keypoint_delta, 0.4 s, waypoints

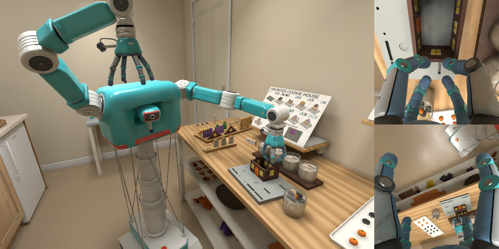R -184 67 656, 0 100 0, 76 0 65, 126, tips 0 -73 123, 72 0 123, 0 72 123, -72 0 123. L 373 468 791, 0 100 0, 45 0 89, 28, tips 0 20 123, 21 0 123, 0 -21 124, -20 0 123. Base. Camera 598, -2 33 94, 100 5 0

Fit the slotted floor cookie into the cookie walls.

R499500501 L499499500502501505498501497i500500500m500500500r500500500 B447502487
